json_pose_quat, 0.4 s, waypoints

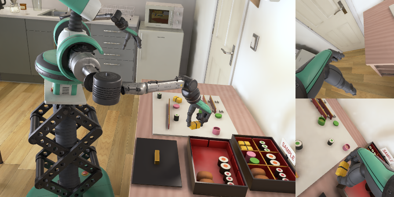R 499 -440 85, -12 0 -99, 99 8 -12, 28, tips 15 16 125, 15 75 125, 7 43 69, -10 41 61, -21 40 55. L 423 338 211, 0 0 -100, -98 -18 0, 96, tips 15 12 123, 21 -106 124, 4 -106 125, -13 -107 122, -28 -104 102. Base. Camera -73 -1354 689, 32 85 -43, 95 -32 7
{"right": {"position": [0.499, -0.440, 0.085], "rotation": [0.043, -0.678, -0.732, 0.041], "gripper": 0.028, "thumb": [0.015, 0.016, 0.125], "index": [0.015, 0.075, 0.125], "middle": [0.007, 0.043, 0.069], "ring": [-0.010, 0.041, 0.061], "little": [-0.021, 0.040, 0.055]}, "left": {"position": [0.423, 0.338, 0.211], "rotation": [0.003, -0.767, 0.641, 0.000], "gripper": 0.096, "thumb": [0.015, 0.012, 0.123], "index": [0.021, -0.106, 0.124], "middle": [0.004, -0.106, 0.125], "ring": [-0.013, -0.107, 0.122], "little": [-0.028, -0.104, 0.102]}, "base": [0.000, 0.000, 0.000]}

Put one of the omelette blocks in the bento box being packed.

{"right": {"position": [0.491, -0.532, 0.088], "rotation": [0.050, -0.827, -0.560, 0.033], "gripper": 0.013, "thumb": [0.015, 0.020, 0.124], "index": [0.015, 0.072, 0.125], "little": [-0.021, 0.039, 0.056]}}
